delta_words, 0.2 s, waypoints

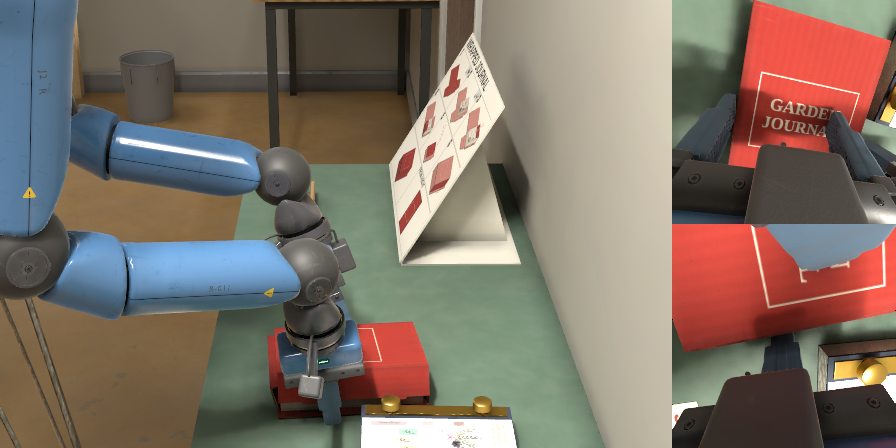R -12 776 1128, 12 97 21, 99 -14 10, 0. L 6 734 1250, 35 93 -14, 12 -19 -97, 94. Base. Camera 792, 0 42 91, 100 1 0

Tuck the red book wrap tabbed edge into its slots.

R right 1 up 4 away 2 tipaway 1 open 1 L left 1 down 5 near 2 tipaway 1 B500500500
